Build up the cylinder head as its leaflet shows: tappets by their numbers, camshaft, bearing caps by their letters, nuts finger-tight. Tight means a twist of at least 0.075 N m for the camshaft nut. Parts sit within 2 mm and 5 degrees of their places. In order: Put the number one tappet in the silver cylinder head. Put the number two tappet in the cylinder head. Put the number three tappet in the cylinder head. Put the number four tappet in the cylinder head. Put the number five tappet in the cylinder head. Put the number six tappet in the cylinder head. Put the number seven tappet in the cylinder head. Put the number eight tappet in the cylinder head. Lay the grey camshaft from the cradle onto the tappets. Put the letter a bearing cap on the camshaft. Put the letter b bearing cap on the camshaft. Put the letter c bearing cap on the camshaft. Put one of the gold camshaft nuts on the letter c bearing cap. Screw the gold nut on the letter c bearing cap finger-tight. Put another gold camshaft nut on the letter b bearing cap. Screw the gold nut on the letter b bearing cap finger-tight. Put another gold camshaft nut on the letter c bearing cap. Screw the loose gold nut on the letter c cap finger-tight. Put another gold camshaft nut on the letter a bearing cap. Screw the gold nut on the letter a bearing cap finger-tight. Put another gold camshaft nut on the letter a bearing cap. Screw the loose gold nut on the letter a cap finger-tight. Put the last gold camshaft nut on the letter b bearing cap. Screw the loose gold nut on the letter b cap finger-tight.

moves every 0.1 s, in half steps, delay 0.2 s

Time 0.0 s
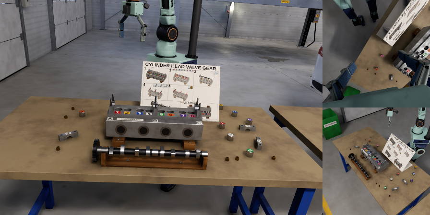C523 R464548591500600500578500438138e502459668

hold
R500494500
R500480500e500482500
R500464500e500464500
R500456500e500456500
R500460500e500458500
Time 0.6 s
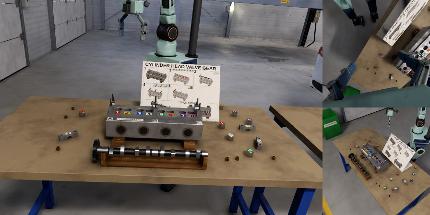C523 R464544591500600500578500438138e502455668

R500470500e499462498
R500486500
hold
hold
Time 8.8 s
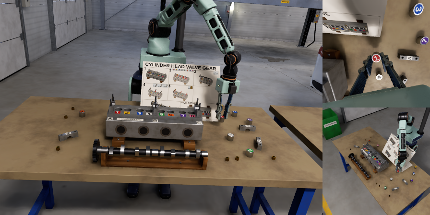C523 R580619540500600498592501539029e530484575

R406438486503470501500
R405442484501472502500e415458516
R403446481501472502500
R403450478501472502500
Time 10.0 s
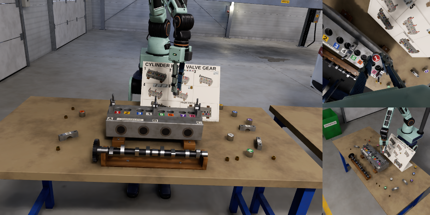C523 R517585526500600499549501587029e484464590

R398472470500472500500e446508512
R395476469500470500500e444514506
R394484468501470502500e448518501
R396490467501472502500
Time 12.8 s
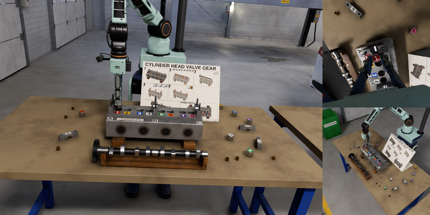C523 R459599508500600499496501600029e453484583

R500510500
R500512500
R500510500
R500512500
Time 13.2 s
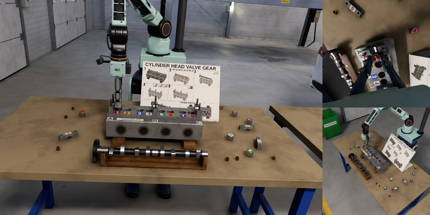C523 R459602508500600499496501600029e453485582

R500512500
R500512500
R500510500
R501506502
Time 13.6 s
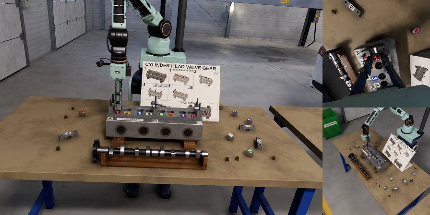C523 R460604508500600499496501600029e452486582

hold
R500504500
hold
R500504500499500498511
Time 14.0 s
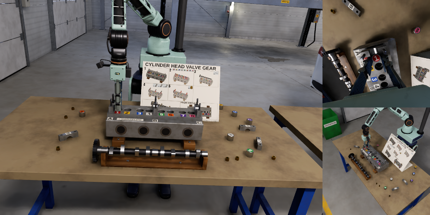C523 R460605508500600499496501600029e452487581

R500502500
R500500500500500500500
R500498500501500502500
hold
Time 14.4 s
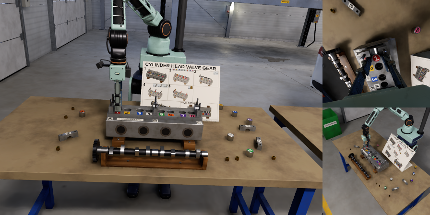C523 R460605508500600499496501600040e452487581

hold
R500476500e497492509
R500448500
R500420500
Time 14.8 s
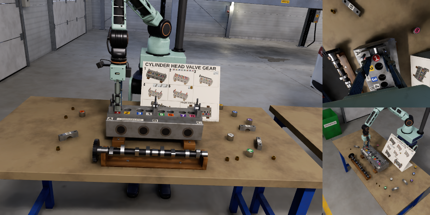C523 R460603508500600500496500600041e452486582

R505410504500502500508
R527414518500504500500
R551428536501506502500
R572446550501508502500
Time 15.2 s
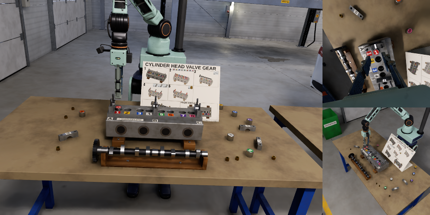C523 R462585510500600499498501600047e456476589

R582458558501510502500
R583466560501510502500
R587468562501510502500
R589472561503510501500e547462541
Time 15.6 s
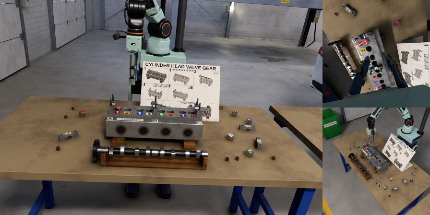C523 R481574523497600499505501600049e466464599

R590474562503510501500e546466539
R587476562503508501500
R590476562502508499500
R591478560502510499500
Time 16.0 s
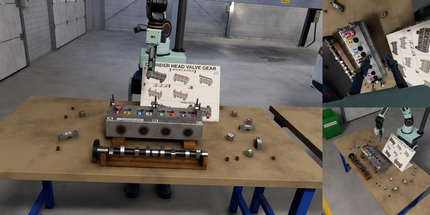C523 R497569535496600499511501599049e478455608

R591478560501510502500
R591478560501508502500
R592478561503510501500
R592480561503510501500
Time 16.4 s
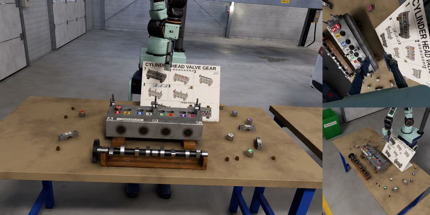C523 R519564550495600500519501598049e490450618

R590482558503508501500
R592480558502508499500
R592482558502510499500
R591484560503510501500
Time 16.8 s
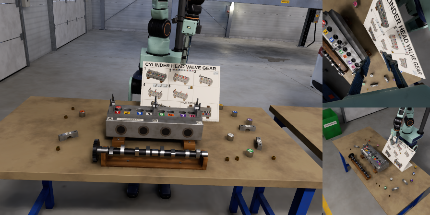C523 R536560562494600501525501597049e498448625

R591484557503510501500
R595486559503510501500
R595488559501508502500e504508463
R595490559502508499500e508512451
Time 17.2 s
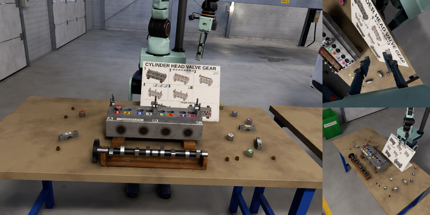C523 R556557575493600502532500595049e501448624

R591494557502510499500
R592498558503510501500
R592504558503510501500
R592516558501510502500
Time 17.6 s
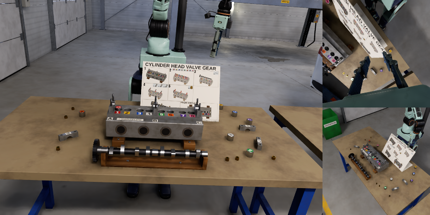C523 R579555590492600503539500592049e506451613

R586528556500510500500
R572546550502508499500
R553564536502506499500
R527582518502504499500
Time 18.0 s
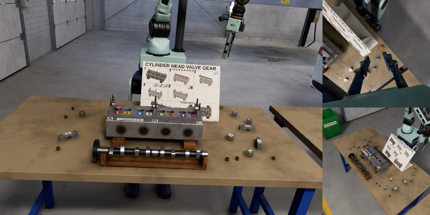C523 R596563601491599505545500589049e520458602

R509598506
R497604499e533534463
R497608499e538540463
R498608501e541544468
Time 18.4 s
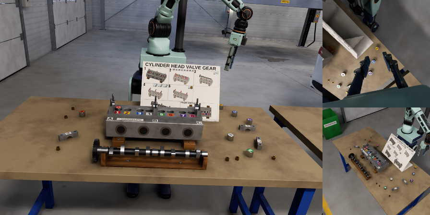C523 R598582603490599505547500588049e530466595

R498612501e546548472
R500608500e548552475
R500606500e550554478
R498604501e551556483
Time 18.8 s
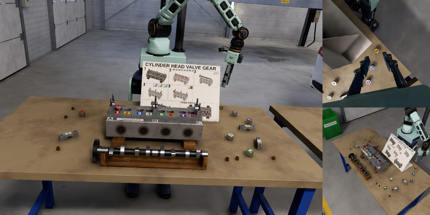C523 R598605603491599506547499588049e540477588

R498594501e545552489
R500566500e532538493
R500540500e519524497
R502516499e509510499
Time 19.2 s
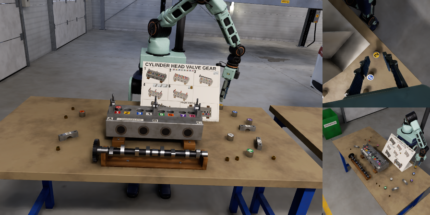C523 R598626603491599506547499588049e550488585

R500506500e503502501
Re501498502
hold
hold
hold
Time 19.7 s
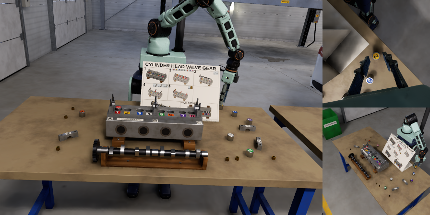C523 R598627603491599506547499588049e551489585

R498510501
R497520499500500500488
R500522500
R500516500
hold
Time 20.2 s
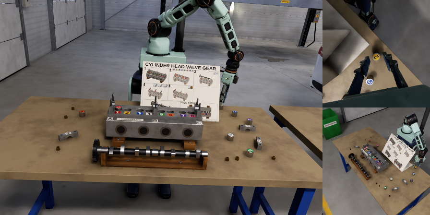C523 R597630603491599506547499588044e552491585

hold
R500500500500500500464
hold
hold
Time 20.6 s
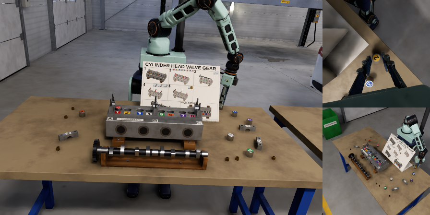C523 R597631603491599506547499588035e553492585

hold
hold
hold
hold
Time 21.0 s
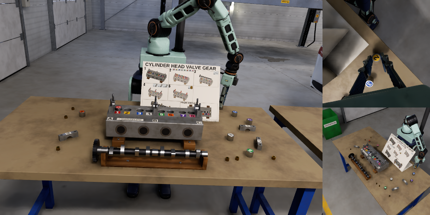C523 R597631603491599506547499589029e553492585

hold
R500476500
R500448500
R500416500
R502398499e448444509
R502390499e443442512
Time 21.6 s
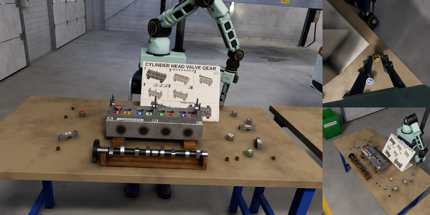C523 R597624603492600506547499589029e548485586

R500390500e446444520
R500386500e447446526
R500388500e449450527
R502390499e454456528
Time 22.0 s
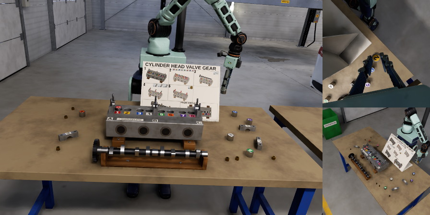C523 R597600603492600505546499589029e536472590

R502388499e456458532
R502388499e459462535
R499388498e461466536
R494400494
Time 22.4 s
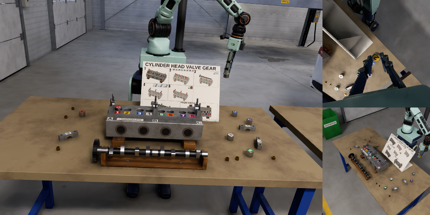C523 R597576602492600505546499589029e526462598

R484416487500496500500
R458436466500492500500
R431452448501492502500
R414476437501492502500
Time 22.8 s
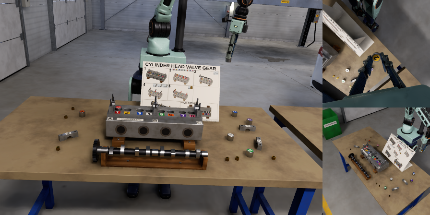C523 R595556601492600505544499590029e516456605

R413498435500490500500
R412512437498490501500
R410516435499490503500e464490522
R409520436499490503500e468494517
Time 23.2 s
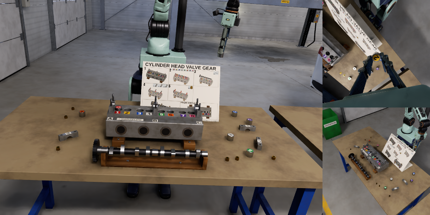C523 R577553587492600505538499592029e505451614

R412520437498490501500e474494515
R413522438498490501500
R412522437498490501500
R412524437498490501500
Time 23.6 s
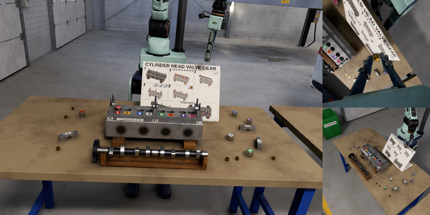C523 R557557573491600504531499595029e498450617

R412524437498490501500
R410524435498490501500
R412524437498490501500
R412526437498490501500
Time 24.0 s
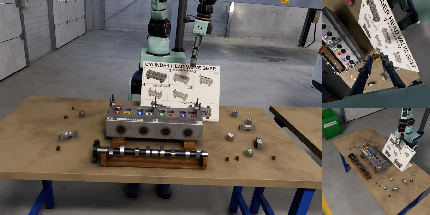C523 R538562559491600503524500597029e493451614

R413526438498490501500e455520462
R412526437498490501500e453524462
R412526437498490501500
R413526435498490501500
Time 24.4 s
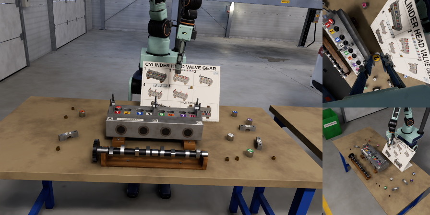C523 R519568545490600502516500599029e483455606

R414528437498490501500
R414530437498492501500
R414532437498492501500
R414534437498490501500
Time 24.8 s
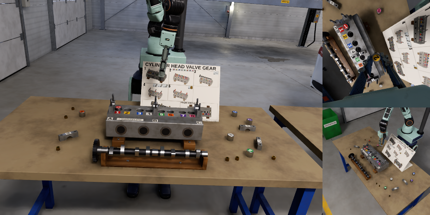C523 R500574531490600501509500600029e473461598

R414538437498490501500
R418542439498490501500
R423548443498490501500e456554460
R441560455498492501500
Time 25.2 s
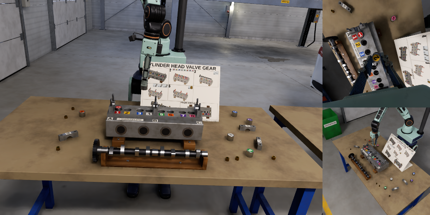C523 R482582517490600501502500600029e464471589

R458566470498492501500
R482556483
R497538495
R503518501
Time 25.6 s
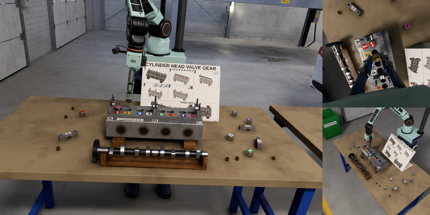C523 R470595509490599500496500600029e458481582

hold
hold
hold
hold
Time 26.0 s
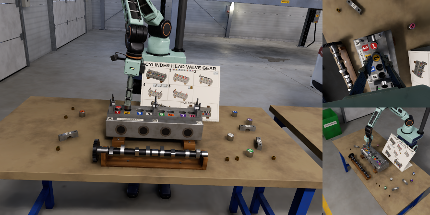C523 R470598508490599499496500600029e458482581

R500502500
R500504500
R500508500
R500510500
R500510500
R501512502
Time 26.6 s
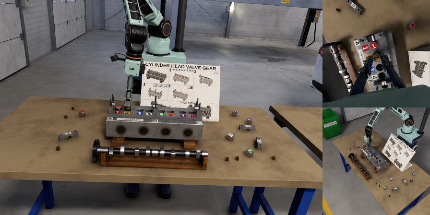C523 R470600508490599499496500600029e458483580

R501512502
R500512500
R500510500
R500510500
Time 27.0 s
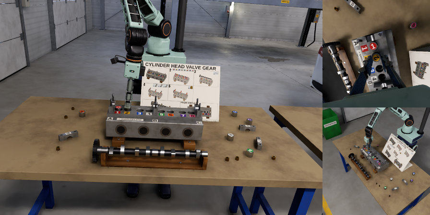C523 R470602509490599499496500600029e458484580

R500510500
R500508500
R500504500
hold
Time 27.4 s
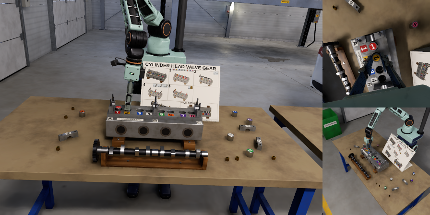C523 R470604509490599499496500600029e458485579

hold
R500502500500500500512
R500500500
R500498500
hold
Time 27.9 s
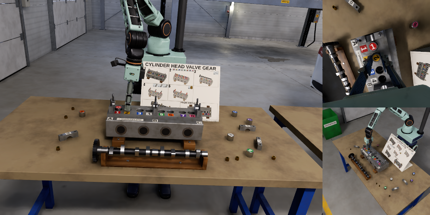C523 R470604509490599499496500600037e458485579

hold
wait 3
R500478500
R504454502500500500507
R528442513500502500500
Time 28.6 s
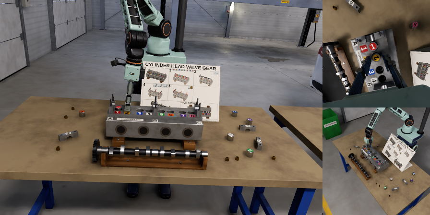C523 R470604509490599499496500600042e458484580

R554440524499504498500e521460527
R577450532501504497500
R589462536501504497500
R599472537501506497500
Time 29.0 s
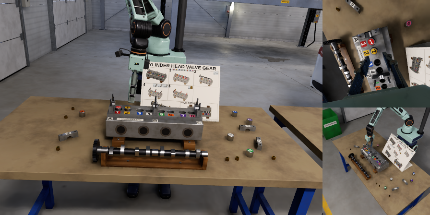C523 R478591512490600499498501600049e462475585

R599480537
R599486537503504498500
R602490537502506496500e538486499
R603492539501506497500e538488499
